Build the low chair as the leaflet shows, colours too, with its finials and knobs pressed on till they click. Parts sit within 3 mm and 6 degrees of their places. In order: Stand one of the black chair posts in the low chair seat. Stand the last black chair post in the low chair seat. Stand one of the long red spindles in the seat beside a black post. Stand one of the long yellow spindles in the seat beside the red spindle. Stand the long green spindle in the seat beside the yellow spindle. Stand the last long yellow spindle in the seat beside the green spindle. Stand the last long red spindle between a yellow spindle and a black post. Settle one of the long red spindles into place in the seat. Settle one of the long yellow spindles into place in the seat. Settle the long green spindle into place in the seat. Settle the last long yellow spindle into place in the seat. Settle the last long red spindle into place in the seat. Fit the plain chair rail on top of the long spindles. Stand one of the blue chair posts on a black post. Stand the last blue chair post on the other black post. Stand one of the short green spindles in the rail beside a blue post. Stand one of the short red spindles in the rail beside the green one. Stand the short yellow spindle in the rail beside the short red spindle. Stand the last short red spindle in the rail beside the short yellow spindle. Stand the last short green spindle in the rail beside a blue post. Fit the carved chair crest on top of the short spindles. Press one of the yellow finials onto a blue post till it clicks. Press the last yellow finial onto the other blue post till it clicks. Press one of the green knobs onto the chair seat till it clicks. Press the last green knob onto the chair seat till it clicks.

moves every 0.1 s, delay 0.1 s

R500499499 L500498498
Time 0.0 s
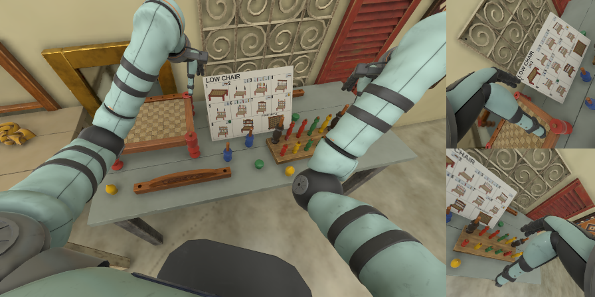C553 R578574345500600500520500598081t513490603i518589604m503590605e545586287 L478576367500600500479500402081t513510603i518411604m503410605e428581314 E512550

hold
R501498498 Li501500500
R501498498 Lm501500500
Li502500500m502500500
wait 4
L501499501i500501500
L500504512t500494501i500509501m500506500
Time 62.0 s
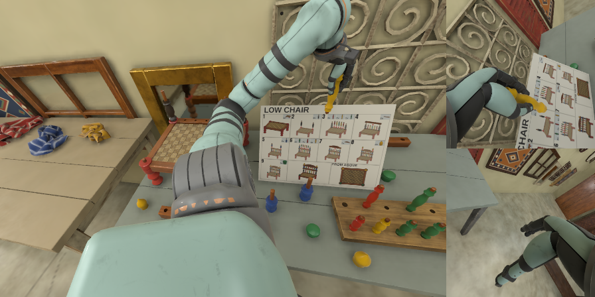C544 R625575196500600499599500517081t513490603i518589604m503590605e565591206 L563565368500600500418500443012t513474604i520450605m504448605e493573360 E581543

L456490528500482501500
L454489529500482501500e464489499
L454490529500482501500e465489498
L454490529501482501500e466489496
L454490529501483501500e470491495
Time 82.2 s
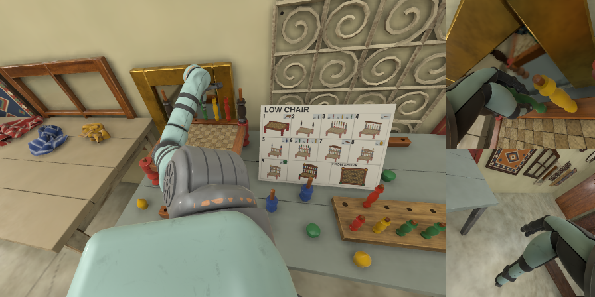C544 R625575196500600499599501517081t513490603i518589604m503590605e566591205 L462605429500600504536504407012t512473604i520450605m505447605e447589340 E581543

L498505499
hold
L499503500
hold
hold
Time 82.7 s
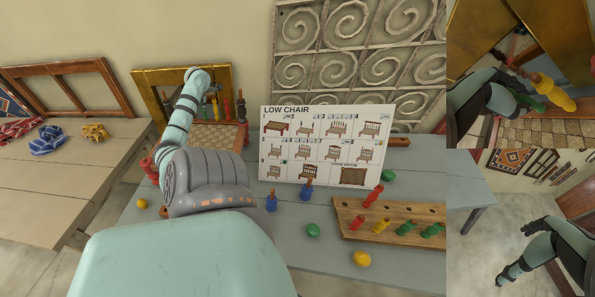C544 R625575196500600499599501517081t513490603i518589604m503590605e565591206 L462606430500600504536504407012t512473604i520450605m505447604e447589340 E581543

L499500499t501489497i499506498m500505498
L498499499t500496499i500502499m500502499
L498499499t500501500i500499500m500499500
L499499499t500501500m500499500
Lt500502500i500498500m500498500
L499496499t500502500i500497500m500498500
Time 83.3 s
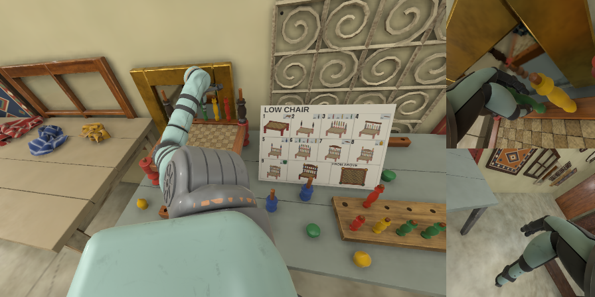C544 R625575196500600499599501517081t513490603i518589604m503590605e565591206 L461606429500600504536503407015t511475604i521448605m505445605e447589340 E581543

L499486498t500506500i500492500m500494500
L499474498t501507500i499491500m500494500
L499463499i499493500m501496500
L501455498
L508453492500503500500i500499500
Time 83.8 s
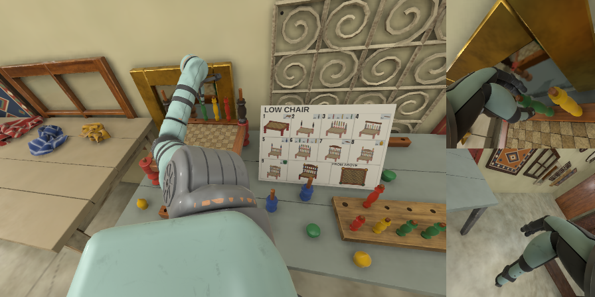C544 R625575196500600499599500517081t513490603i518589604m503590605e566590205 L461594429500600504536503407030t512482604i520439605m505439605e447585342 E581543

L517456486500507501500
L529471478500510501500
L539488471500511500500
L543500468499511500500
L543505467499512500500
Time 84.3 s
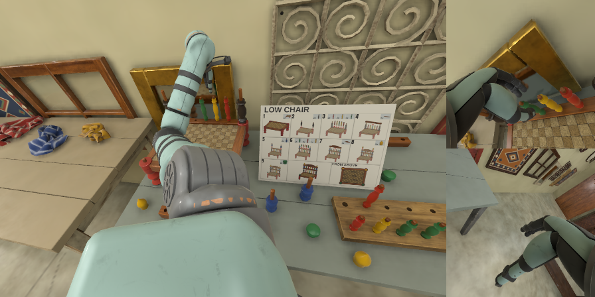C544 R625575196500600499599501517081t513490603i518589604m503590605e566591205 L476579419500600504521504402031t512482604i520439605m505439605e449582346 E581543

L543507467499513499500
L544508468499513499500
L544508468499514500500e506505500
L544507467499515500500e508504502
L544507467499515499500e508503503
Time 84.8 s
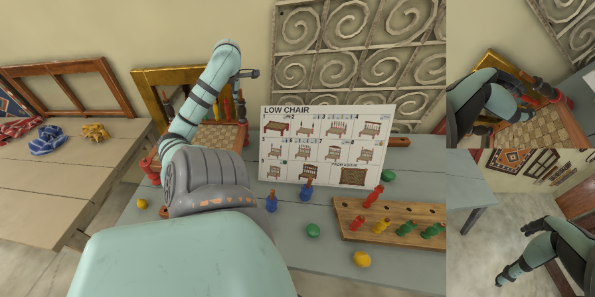C544 R625576196500600499599500517081t513490603i518589604m503590605e566591205 L501584402499600504496504400031t512483604i520439605m505439605e450586344 E581543

L544508467498515499500e510502505
L544507467498516499500e513501507
L544507467499516500500e516501508
L544508467499516500500e519502508
L541506469499516499500e520502507
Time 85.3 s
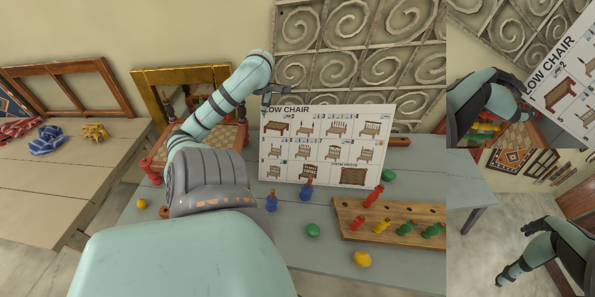C544 R625575196500600499599500517081t513490603i518589604m503590605e565591206 L525588385499600504468503405031t512483604i520439605m505439605e456586348 E581543

L525503480499510499500
L508500492
hold
hold
hold
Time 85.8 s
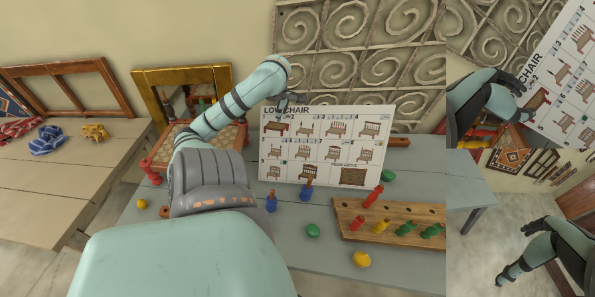C544 R625576196500600499599501517081t513490603i518589604m503590605e565591205 L534590378500600503457503410031t512483604i520439605m505439605e461586350 E581543

hold
hold
L500499499
hold
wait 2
L518501485500508500500
